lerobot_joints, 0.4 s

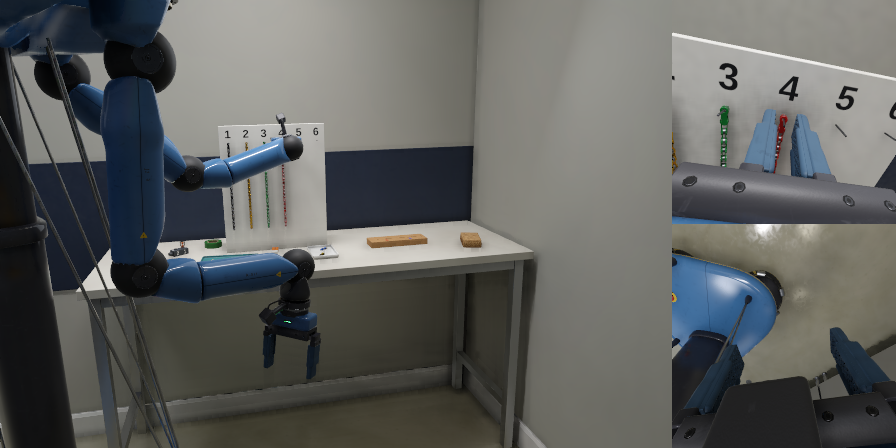R joints 12 -12 99 -2 -96 -36, 318 -274 727, -15 -1 -99, 40 -91 -5, 94. L joints -9 41 64 -84 -69 -106, 769 311 1158, 52 86 -1, 86 -52 0, 20. Torso joints 697. Base. Camera -299 -1099 1283, 66 71 -23, 73 -68 -2
{"right_j1.pos": 11.7, "right_j2.pos": -11.9, "right_j3.pos": 99.5, "right_j4.pos": -2.2, "right_j5.pos": -95.8, "right_j6.pos": -35.6, "right_grip.pos": 100, "left_j1.pos": -9.5, "left_j2.pos": 41.0, "left_j3.pos": 64.4, "left_j4.pos": -83.7, "left_j5.pos": -69.3, "left_j6.pos": -106.4, "left_grip.pos": 21, "t1.pos": 697.2, "forward.pos": 0.0, "left.pos": 0.0, "turn_left.pos": 0.0}

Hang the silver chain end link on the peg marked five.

{"right_j1.pos": 11.7, "right_j2.pos": -12.0, "right_j3.pos": 99.5, "right_j4.pos": -2.2, "right_j5.pos": -95.8, "right_j6.pos": -35.6, "right_grip.pos": 100, "left_j1.pos": -13.0, "left_j2.pos": 37.0, "left_j3.pos": 72.9, "left_j4.pos": -81.6, "left_j5.pos": -73.8, "left_j6.pos": -110.2, "left_grip.pos": 21, "t1.pos": 697.1, "forward.pos": -0.1, "left.pos": 0.0, "turn_left.pos": 0.0}
